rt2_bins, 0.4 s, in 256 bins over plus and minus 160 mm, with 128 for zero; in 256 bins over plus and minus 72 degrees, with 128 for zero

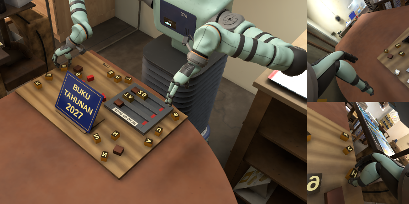R 449 -373 786, 0 0 -100, 74 -67 0, 35, tips 13 16 105, 18 64 105, 4 63 105. L 485 278 1070, 0 0 -100, -100 0 0, 81, tips 13 10 103, 18 -89 104, 3 -90 105. Base. Camera 1137 648 1771, -58 -41 -71, -64 76 9

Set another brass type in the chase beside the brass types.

0 128 128 124 128 128 128 216 128 129 128 128 123 128 128 124 128 128 128 128 128 128 128 0 128 128 128 128 128 128 128 128 128 128 128 128
